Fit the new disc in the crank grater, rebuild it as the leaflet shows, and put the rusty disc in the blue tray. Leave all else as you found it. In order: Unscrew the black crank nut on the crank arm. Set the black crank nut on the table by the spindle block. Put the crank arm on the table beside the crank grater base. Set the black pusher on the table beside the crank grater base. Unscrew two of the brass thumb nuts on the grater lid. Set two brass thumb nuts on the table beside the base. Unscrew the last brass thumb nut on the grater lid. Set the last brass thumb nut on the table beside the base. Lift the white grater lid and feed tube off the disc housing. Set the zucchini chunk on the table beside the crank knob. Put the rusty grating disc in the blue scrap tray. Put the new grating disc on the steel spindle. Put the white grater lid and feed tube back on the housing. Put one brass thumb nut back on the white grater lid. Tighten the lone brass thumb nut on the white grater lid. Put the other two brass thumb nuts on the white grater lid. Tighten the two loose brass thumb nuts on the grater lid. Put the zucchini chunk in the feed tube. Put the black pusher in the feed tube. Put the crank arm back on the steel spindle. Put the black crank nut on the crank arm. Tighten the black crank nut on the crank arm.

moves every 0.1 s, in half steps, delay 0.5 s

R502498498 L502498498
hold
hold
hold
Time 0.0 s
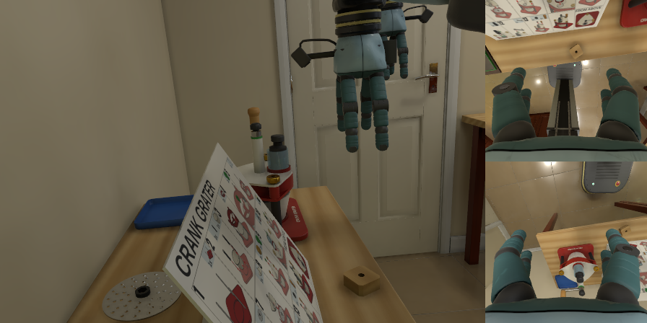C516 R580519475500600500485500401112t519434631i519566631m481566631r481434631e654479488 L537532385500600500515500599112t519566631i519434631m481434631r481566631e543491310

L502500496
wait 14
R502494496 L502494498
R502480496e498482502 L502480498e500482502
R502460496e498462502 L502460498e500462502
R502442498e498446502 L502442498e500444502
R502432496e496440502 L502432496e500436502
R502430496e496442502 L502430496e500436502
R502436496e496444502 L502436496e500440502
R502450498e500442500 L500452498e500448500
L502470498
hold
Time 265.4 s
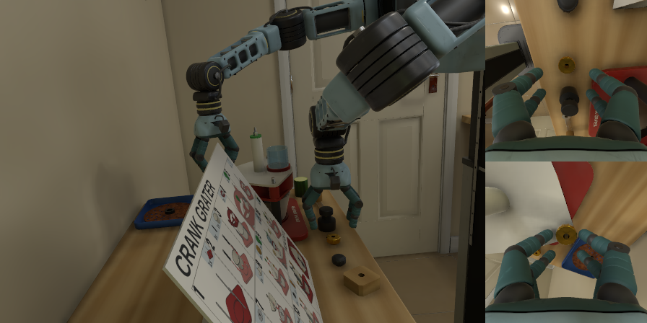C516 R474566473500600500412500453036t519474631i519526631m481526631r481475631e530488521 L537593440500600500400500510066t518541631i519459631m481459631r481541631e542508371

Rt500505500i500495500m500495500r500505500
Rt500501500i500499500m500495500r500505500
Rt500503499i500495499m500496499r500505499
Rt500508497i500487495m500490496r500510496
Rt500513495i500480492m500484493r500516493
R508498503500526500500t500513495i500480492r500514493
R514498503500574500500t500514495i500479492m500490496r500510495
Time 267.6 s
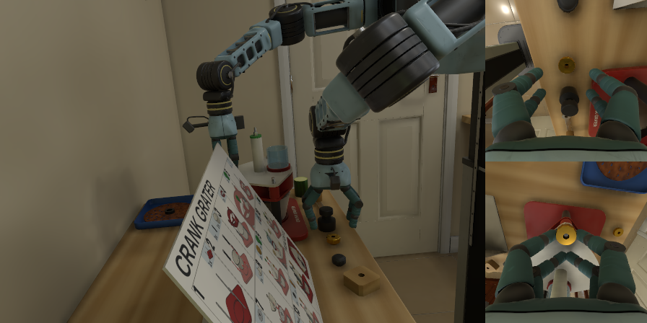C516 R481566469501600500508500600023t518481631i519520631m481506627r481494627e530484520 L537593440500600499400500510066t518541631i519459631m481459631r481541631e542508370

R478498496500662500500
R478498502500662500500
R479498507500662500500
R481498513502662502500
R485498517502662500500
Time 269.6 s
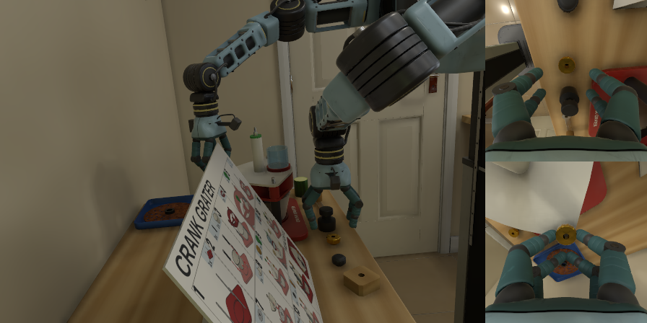C516 R472567472500600500450500414023t518480631i519520631m481506627r481494627e529481514 L537593440500600500400500510066t518541631i519459631m481459631r481541631e542508371

R502498498500478500500t500494500i500507500m500513502r500486502
R501498492500440500500t500496500i500503500m500514503r500486503
R499498484500398500500t500499500m500512503r500488503
R502498478500364500500t500501500i500499500r500492502
R506500476500348500500m500504501
R510498477500342500500
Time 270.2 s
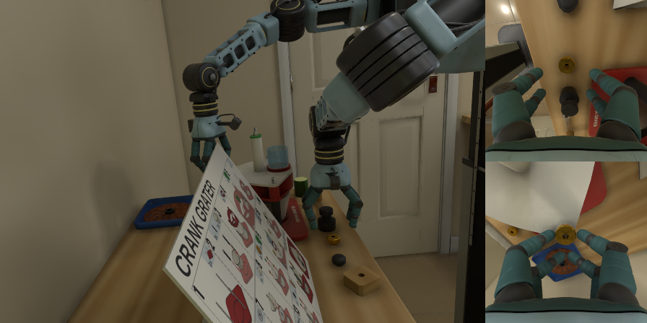C516 R472567471500600500455500411034t518475631i519525631m481513627r481488628e529482513 L537593440500600500400500510066t518541631i519459631m481459631r481541631e542508371

R516498479500342500500m500502501
R519498481500340502500
R523498486500340502500
R525498492500340500500
R526498496500340500500
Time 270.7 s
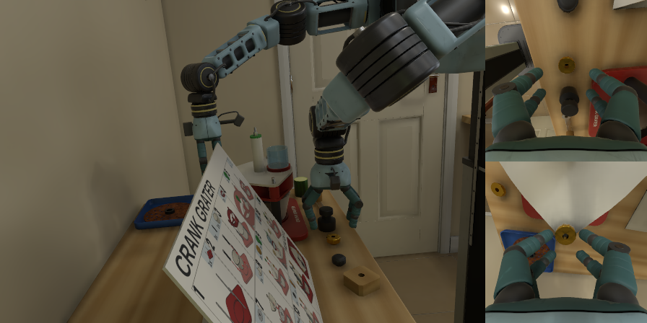C516 R472566467500600500536500407036t518474631i519526631m481524630r481475631e530484511 L537593440500600500400500510066t518541631i519459631m481459631r481541631e542508371

R528498500500340500500
R528498506500342500500
R525498512500342500500
R523498516500340500500e500496526
R519498519500340500500e498496522
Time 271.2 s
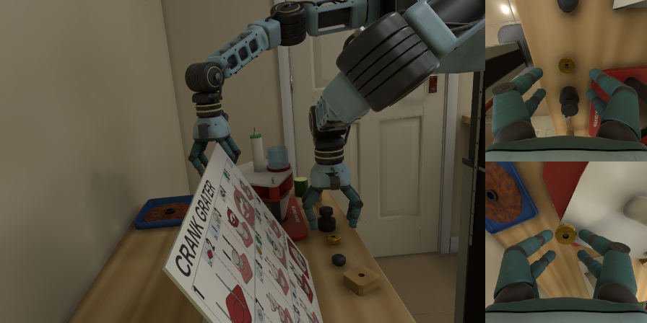C516 R476566465500600500599500488036t518474631i519526631m481526631r481475631e530485512 L537593440500600500400500510066t518541631i519459631m481459631r481541631e542508371

R514498523500340500500
R510500525500340500500
R504498526500340500500
R498498524500340498500
R492498524500340500500
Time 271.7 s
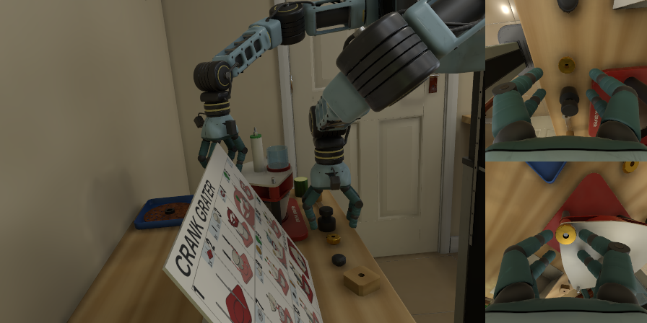C516 R480566466500600500557500582036t518474631i519526631m481526631r481475631e530483518 L537593440500600500400500510066t518541631i519459631m481459631r481541631e542508371

R488500521500340500500
R485498517500340500500
R481498515500340500500
R479498509500340500500
R478498502500340500500
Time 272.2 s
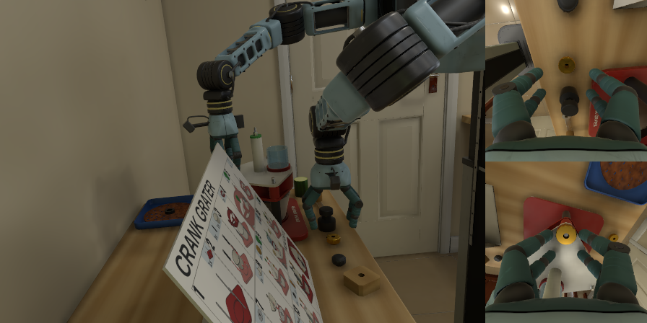C516 R480566471500600500454500589036t518474631i519526631m481526631r481475631e530484523 L537593440500600500400500510066t518541631i519459631m481459631r481541631e542508371

R478498498500348500500
R486500497500390500500
R494500498500436500500
hold
hold
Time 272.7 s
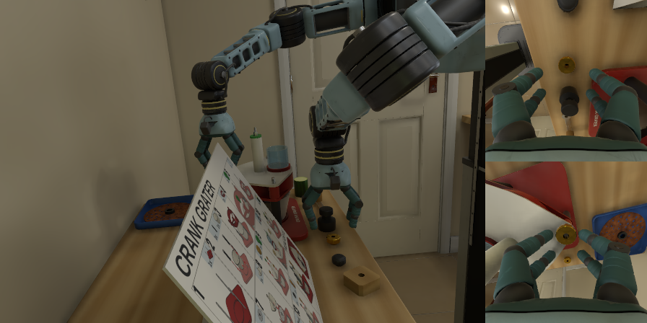C516 R476566474500600500400500500036t518474631i519526631m481526631r481475631e530487523 L537593440500600499400500510066t518541631i519459631m481459631r481541631e542508371

R502498500500498502500
hold
hold
hold
Rt500510500i500495500m500495500r500504500
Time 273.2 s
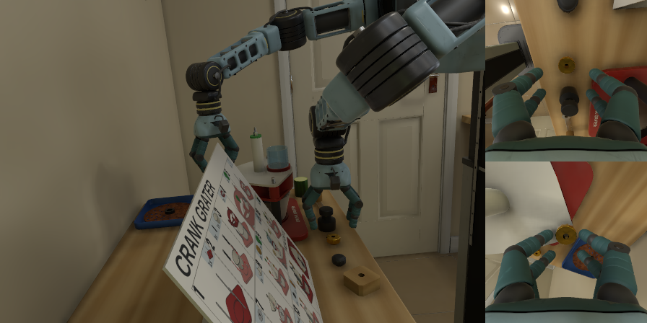C516 R474566473500600500412500453036t518474631i519526631m481526631r481475631e530488521 L537593440500600500400500510066t518541631i519459631m481459631r481541631e542508371

hold
Rt500505500i500495500m500495500r500504500
Rt500498500i500495500m500495500r500504500
Ri500499500m500495500r500504501
Rm500496500r500504501
Rt500504499i500496499m500497499r500502499
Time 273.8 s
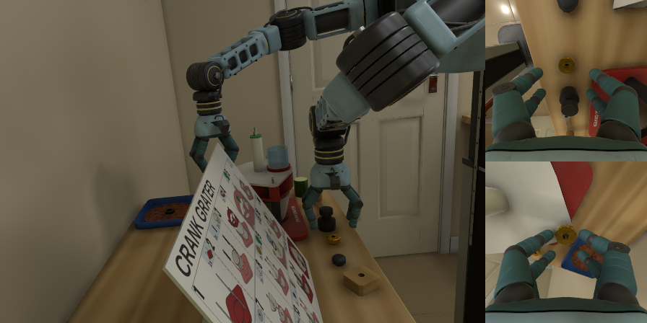C516 R474566473500600500412500453029t518479631i519524631m481524631r481476631e530488521 L537593440500600500400500510066t518541631i519459631m481459631r481541631e542508371

Rt500510497i500488496m500491496r500509496
Rt500514495i500481493m500484493r500515493
Rt500514495i500479492m500484493r500515493
R506498502500526500500i500479492r500510496
R514498505500572500500m500494498e498490504
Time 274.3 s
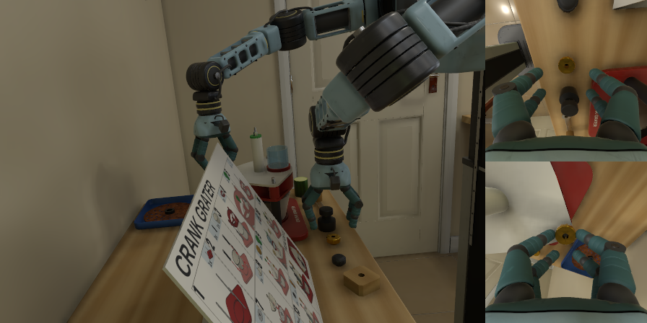C516 R474566473500600500412500453028t518477631i519521631m481517631r481482631e530488521 L537593440500600500400500510066t518541631i519459631m481459631r481541631e542508371

R522498504500618500500
R526498502500646500500
R528498496500658500500
R527498492500662500500
R525498486500662500500
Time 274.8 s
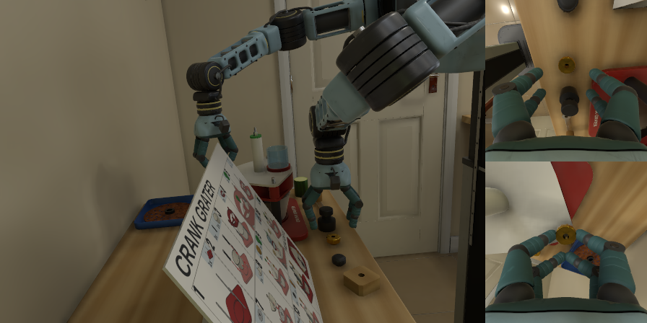C516 R474566473500600500409500458023t518480631i519520631m481505626r481493626e530488521 L537593440500600500400500510066t518541631i519459631m481459631r481541631e542508371

R521498481500662500500
R517498479500662500500
R512498477500662500500e498492478
R508498474500662500500
R502498474500662502500
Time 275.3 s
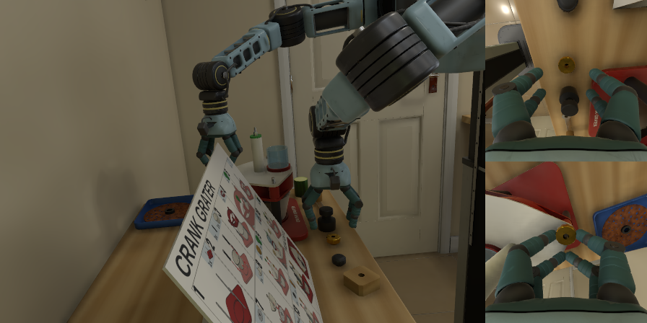C516 R478566473500600500415500552023t518480631i519520631m481505627r481493627e530485524 L537593441500600499400500510066t518541631i519459631m481459631r481541631e542508371

R496498476500662502500
R492498477500662502500
R485498481498662500500
R483498485500662500500
R479498490500662500500
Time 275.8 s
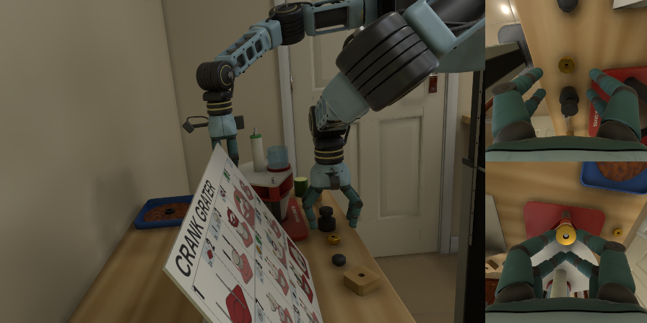C516 R481566469501600501508499600023t518480630i519520631m481505627r481493627e530484520 L537593440500600499400500510066t518541631i519459631m481459631r481541631e542508371

R478498494500662502500
R478498500500662502500
R479498507500662502500
R481498513500662500500e501498480
R485498517500662500500e499496484
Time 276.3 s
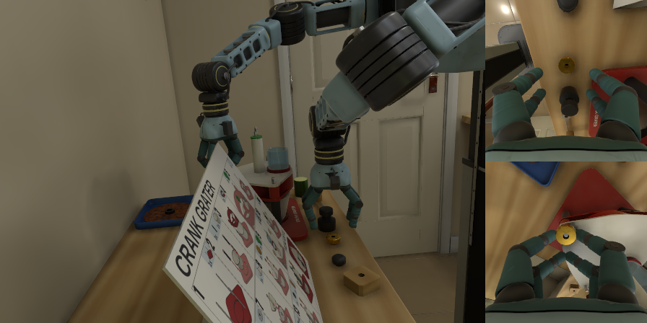C516 R478566465501600500592499538023t518480630i519520631m481505627r481493627e530485514 L537593441500600499400500510066t518541631i519459631m481459631r481541631e542508371

R488498521500662500500e500492494
R492498524500664500500e500496502
R498498524500664500500
R504498526502662500500
R507498521502636500500
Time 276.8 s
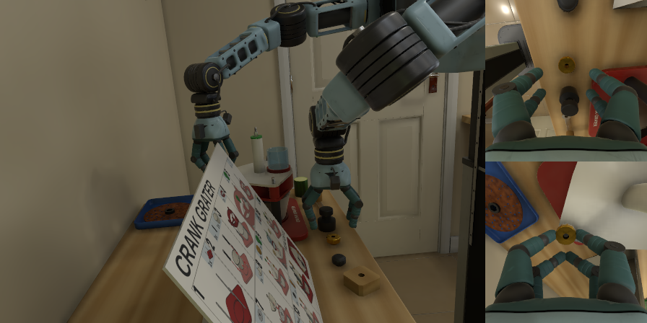C516 R473567466500600500576499435023t518480631i519520631m481505627r481493627e530485511 L537593441500600499400500510066t518541631i519459631m481459631r481541631e542508371

R505498514502590500500
hold
hold
hold
R502498500
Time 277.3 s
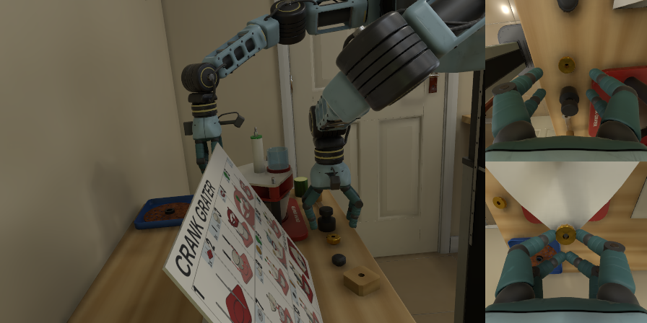C516 R472567470500600500477500403023t518480630i519520631m481505627r481493627e530482513 L537593441500600499400500510066t518541631i519459631m481459631r481541631e542508371

hold
Rt500510497i500484494m500496498r500505498
R502498500500498500500t500503499i500494498m500498499r500502499
Rt500499500i500501500m500501500r500499500
R502498500500496500500t500497500i500503500m500503500r500497500
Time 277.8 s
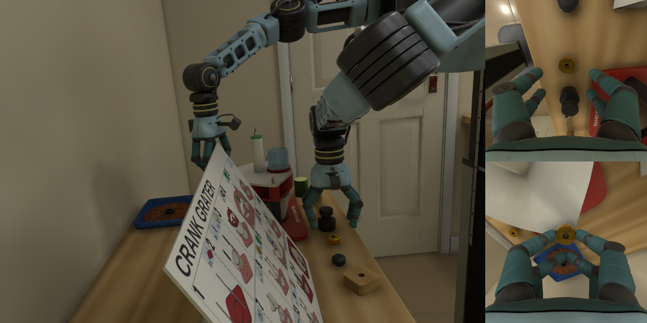C516 R472567471500600500450500413023t518480631i519520631m481505627r481493627e529482513 L537593440500600500400500510066t518541631i519459631m481459631r481541631e542508371

R502498500500494500500t500496500i500505500m500505500r500495500
R502498500500490500500t500494500i500506500m500514502r500488502
R502498498500478500500t500497500i500503500m500515503r500487503
R501498492500442500500t501500500m500513503r500489503
R501498484500400500500t500501500m500508502r500493502
R502498478498368500500r500495501
R506498476498352500500r500497501
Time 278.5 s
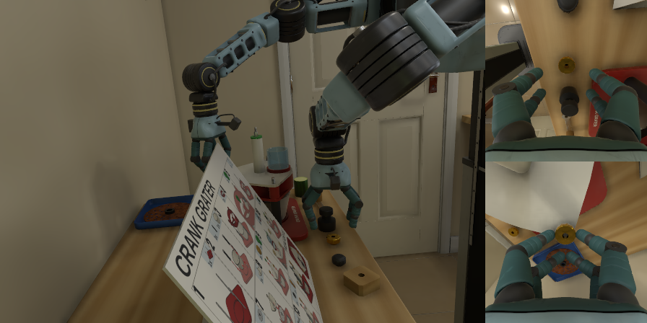C516 R472566471500600500452500412032t518475631i519523631m481509627r481489627e529482513 L537593440500600500400500510066t518541631i519459631m481459631r481541631e542508371

R510500477500346500500m500502501
R514500479500344502500
R517498483500344502500
R523498486500344500500
R525498492500344500500
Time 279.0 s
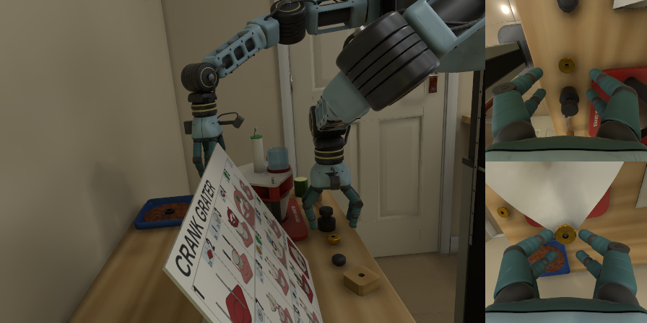C516 R472566469500600500503500400036t518474631i519526631m481524631r481476630e530484511 L537593440500600500400500510066t518541631i519459631m481459631r481541631e542508371

R526498496500344500500
R528498500500344500500
R528498504500344500500
R525498510500344500500
R523498516500344500500e498496524
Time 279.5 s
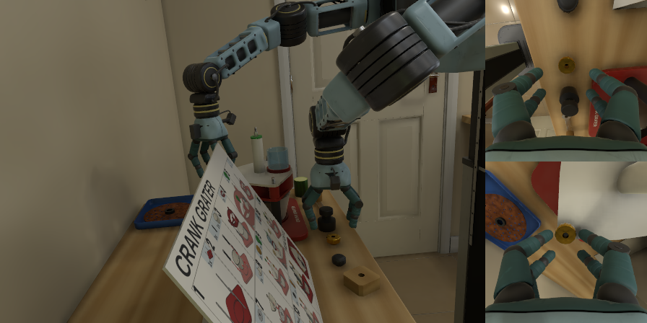C516 R474566465500600500589500454036t518474631i519526631m481526631r481474631e530485511 L537593440500600500400500510066t518541631i519459631m481459631r481541631e542508371

R519498519500344500500e498494522
R515500521500344500500
R510500523500344500500
R506500525500344500500
R502498526500344498500
